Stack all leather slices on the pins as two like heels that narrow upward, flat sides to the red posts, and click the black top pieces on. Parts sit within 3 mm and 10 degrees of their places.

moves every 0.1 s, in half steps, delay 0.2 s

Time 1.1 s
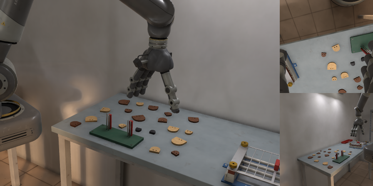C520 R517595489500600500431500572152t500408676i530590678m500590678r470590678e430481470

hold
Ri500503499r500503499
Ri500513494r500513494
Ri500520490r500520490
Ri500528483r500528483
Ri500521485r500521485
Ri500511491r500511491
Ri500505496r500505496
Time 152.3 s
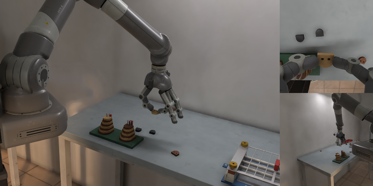C520 R520630543501600501585500447024t500474658i530599674m500521661r470601673e440507539

R406518470e450470477
R436528478497498502500
R465526488
R488514496
hold
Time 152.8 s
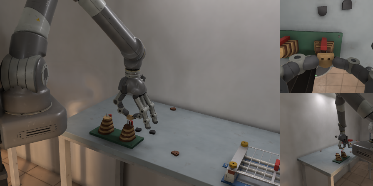C520 R496635536501600500586500449024t500474659i530596676m500521661r470596675e424498532

hold
R500500500
R500504500i500499500r500499501
R500508500
R500510500
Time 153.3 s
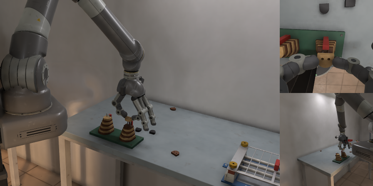C520 R495636535500600500586500449024t500474659i530596676m500521661r470596676e424498532

R500510500
R499512498
R499512498
R500510500
R500510500
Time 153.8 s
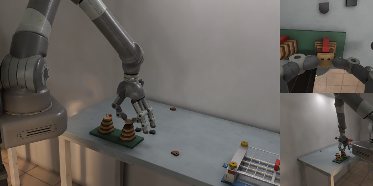C520 R495639535500600500586500449024t500474659i530595676m500521661r470595676e425499534

R500512500
R500512500
R500510500
R500508500t500506497m500490495
Rt500501499m500498499
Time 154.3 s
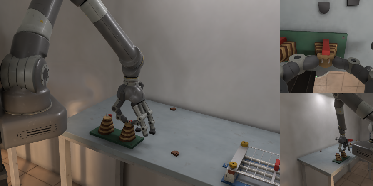C520 R495642535500600499586500450024t500474659i530595676m500521661r470595676e427501535

R500500500t500499500m500501500
Rt500497500m500503500
Rt500496500m500504500
Rt500494500i500505498m500507500r500505497
Rt500497500i500517491r500517491
Ri500520489m500503500r500517491
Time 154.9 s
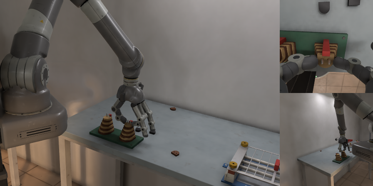C520 R495643535500600500586500450028t500472658i530595676m500523661r470595676e427501536

Ri500519488r500516490
R500492500t500503500i500514490m500498500r500512491
R502472499i500509492r500509492
R513456491500502500500i500505495r500508493
R542452476500508500500i500503497
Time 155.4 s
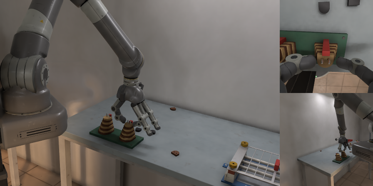C520 R495642535500600500586500449035t500469658i530619662m500528661r470616664e427501535

R570466461500516500500r500504497
R594494449500520500500
R604518443500524500500e591544522
R607536440500524500500e601556523
R604546443500524500500e603562516
